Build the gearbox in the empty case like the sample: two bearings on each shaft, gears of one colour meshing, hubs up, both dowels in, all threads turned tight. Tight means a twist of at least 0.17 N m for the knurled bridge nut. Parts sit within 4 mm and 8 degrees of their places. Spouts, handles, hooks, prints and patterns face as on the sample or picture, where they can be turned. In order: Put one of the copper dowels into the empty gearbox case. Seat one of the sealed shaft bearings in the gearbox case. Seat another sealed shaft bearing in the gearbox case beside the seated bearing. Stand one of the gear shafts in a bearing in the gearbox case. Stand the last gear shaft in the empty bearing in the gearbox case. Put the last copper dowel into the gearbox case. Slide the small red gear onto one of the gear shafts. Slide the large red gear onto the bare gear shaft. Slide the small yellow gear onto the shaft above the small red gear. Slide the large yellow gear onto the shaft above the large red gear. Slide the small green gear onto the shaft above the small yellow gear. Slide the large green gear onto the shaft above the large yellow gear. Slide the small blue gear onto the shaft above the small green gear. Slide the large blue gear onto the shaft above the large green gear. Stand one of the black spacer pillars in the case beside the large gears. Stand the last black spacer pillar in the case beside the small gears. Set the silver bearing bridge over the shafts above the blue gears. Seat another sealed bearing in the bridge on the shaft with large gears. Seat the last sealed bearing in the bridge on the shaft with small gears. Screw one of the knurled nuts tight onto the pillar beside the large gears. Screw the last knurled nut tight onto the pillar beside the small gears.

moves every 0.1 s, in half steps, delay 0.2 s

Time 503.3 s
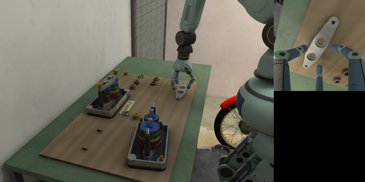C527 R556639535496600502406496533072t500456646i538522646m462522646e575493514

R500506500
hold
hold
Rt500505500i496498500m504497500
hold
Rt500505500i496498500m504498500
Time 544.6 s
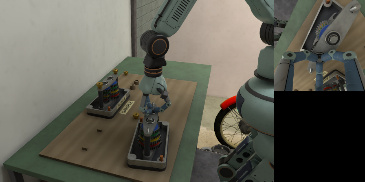C527 R512615432499600499402499518011t500487627i512506628m487507628e566486452

R495458513500494500500t500490504i509506504m492505504
R489458528500486500500m494504504
R483472545500480500500t500496502i503502502
R475492559500474500500
R474508569500468500500i501501501
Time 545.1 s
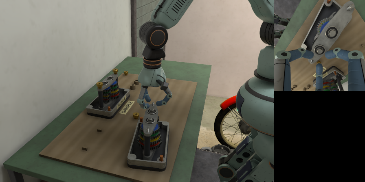C527 R511607437499600499401499510035t500474632i522513631m478513631e569482456

R472522573500466500500
R472532573500466500500
R470542572500466500500
R473550571502468501500
R476564563502472501500
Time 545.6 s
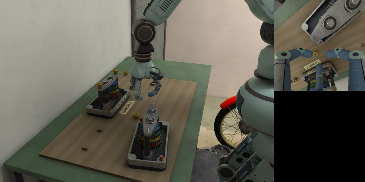C527 R503612456500600499402499480038t500473632i523514632m477513632e563487465

R481572550499476502500
R488568532499484502500
R494554515502492501500
R499530504
R500510500
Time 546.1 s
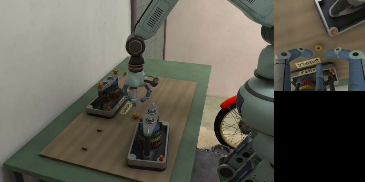C527 R498629470500600499409499460038t500473632i523514632m477513632e553500471

hold
hold
R500526500
R502550501502502501500
R500552500
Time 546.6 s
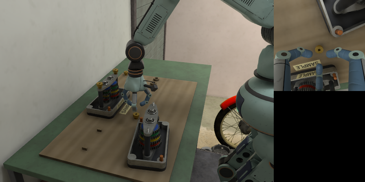C527 R498632470499600499409499459038t500473632i523514632m477513632e552502471

R501538498
R501522498
R500508500
hold
hold
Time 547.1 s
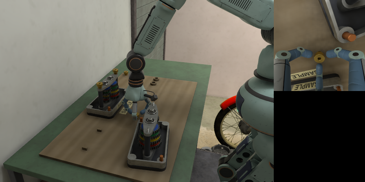C527 R498642470499600500408499460038t500473632i523514632m477513632e548508470

Rt500506500i496498500m504498500
hold
Ri496497500
Rt500503500i496497500m504498500
Ri496497500m504498500
Rt500503500i496498500
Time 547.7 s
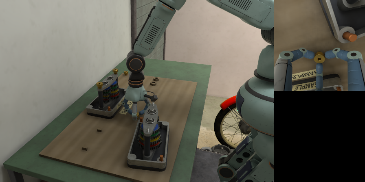C527 R498643470499600500408499460027t500479632i519511632m481511632e548508470

Rt500503500i496498500m504498500
Rt500500499i498499498m501499499
Rt500503497i494496495m506496496
Rt500506496i490494493m510494493
R500498500t500508495i489494492m512494492
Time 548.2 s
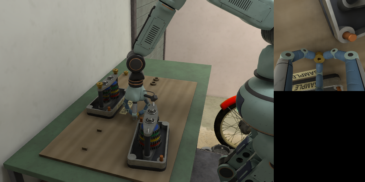C527 R498643470499600500408499460022t500480632i516509632m483509632e548508470

R500488500i489495493m511494493
R501476496500498500500
R502458488500494500500t500505498i492496496m508496496
R502440477500490500500
R505428459500484500500t500505497
